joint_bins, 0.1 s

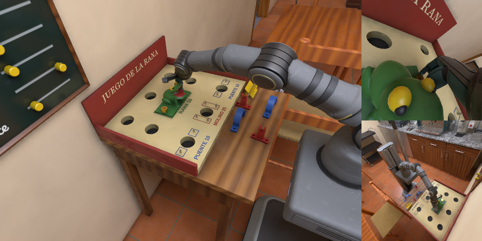R joints -6 63 -30 57 -1 36 49, 665 -161 45, 0 0 -100, 63 -77 0, 9, tips 11 24 104, 13 54 105, 5 37 53. Torso joints 477. Base. Camera 258 495 623, 38 -60 -70, -88 -47 -8

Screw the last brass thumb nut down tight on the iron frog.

128 127 128 129 128 127 128 0 127 127 129 128 128 129 128 128 128 128 128 128 128
